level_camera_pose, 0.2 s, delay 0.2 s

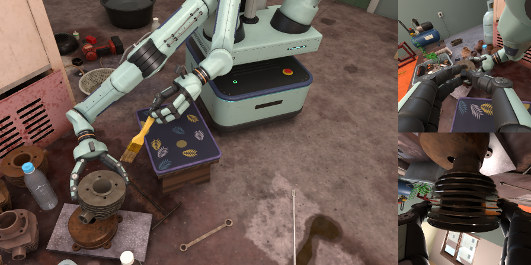R -295 898 580, 38 35 -85, 86 21 47, 144, tips 0 -85 177, 15 80 179, -15 82 179. L -111 687 730, -74 39 -55, -52 20 83, 5, tips 0 14 176, 15 -14 178, -15 -14 178. Camera 1090, 3 73 69, 100 -4 0
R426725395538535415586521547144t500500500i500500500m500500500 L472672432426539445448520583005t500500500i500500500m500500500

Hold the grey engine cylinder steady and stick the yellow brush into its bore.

R427724396538533414585525547129t500538505i500470504m500471504 L472672432426539445448520583000t500482492i500515494m500515494
